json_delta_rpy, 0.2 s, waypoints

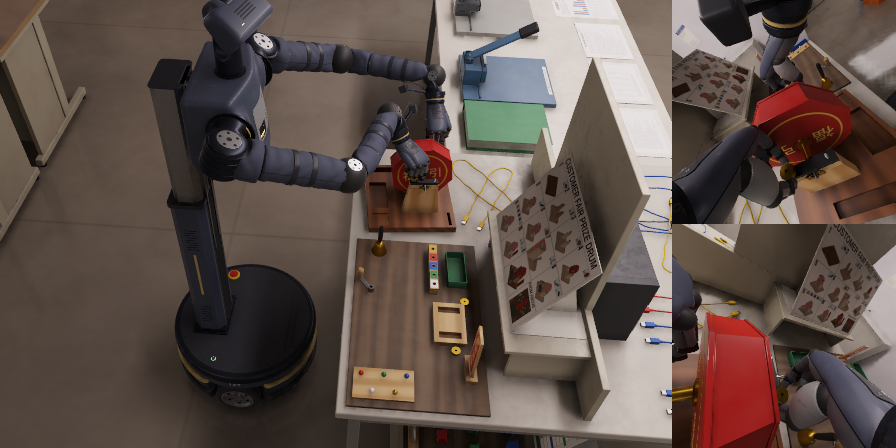R 568 99 178, 0 0 -100, 83 -56 0, 9, tips 15 30 124, 15 64 125, 6 45 63, -10 42 56, -22 42 51. L 616 254 179, 0 0 -100, -23 97 0, 9, tips 16 -30 124, 16 -63 125, 7 -45 62, -10 -43 56, -22 -42 51. Base. Camera 425 -1412 1535, -4 69 -73, 100 8 2

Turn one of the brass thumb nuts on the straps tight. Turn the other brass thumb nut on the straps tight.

{"right": {"position": {"x": -0.5, "y": 0.2, "z": 0.6}, "rotation": {"roll": 0.0, "pitch": 0.1, "yaw": 0.1}, "grip": 0.00, "thumb": {"thumb_x": 1.0, "thumb_y": 6.0, "thumb_z": -1.0}, "index": {"index_x": 1.0, "index_y": -5.0, "index_z": -1.0}, "middle": {"middle_x": 0.0, "middle_y": 0.0, "middle_z": -0.1}, "ring": {"ring_x": -0.1, "ring_y": 0.2, "ring_z": -0.1}, "little": {"little_x": 0.5, "little_y": -0.4, "little_z": 0.4}}, "left": {"position": {"x": -0.1, "y": 0.1, "z": 0.5}, "rotation": {"roll": -0.1, "pitch": -0.1, "yaw": 0.1}, "grip": 0.00, "thumb": {"thumb_x": -1.4, "thumb_y": -1.8, "thumb_z": -0.8}, "index": {"index_x": 0.0, "index_y": 2.0, "index_z": -1.1}, "middle": {"middle_x": 0.0, "middle_y": 0.0, "middle_z": 1.0}, "ring": {"ring_x": -0.1, "ring_y": 0.6, "ring_z": 0.1}, "little": {"little_x": 0.5, "little_y": 0.4, "little_z": 0.1}}}
